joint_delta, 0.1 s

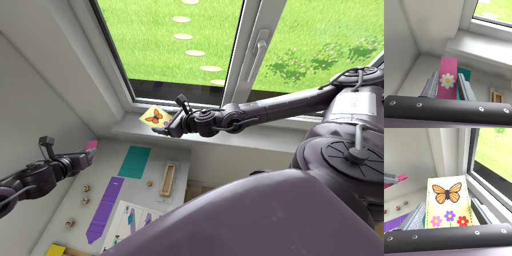R joints 74 75 -106 134 2 -31 -102, 489 -121 1150, 76 44 -47, 50 -86 0, 90. L joints 56 68 -78 117 -26 -28 -92, 548 181 1085, 68 -31 -67, -42 -91 0, 36. Torso joints 901. Base. Camera 115 -33 1603, 51 -30 -81, -50 -86 0

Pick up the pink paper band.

R501499501497498501502499 L501497500497499501500498
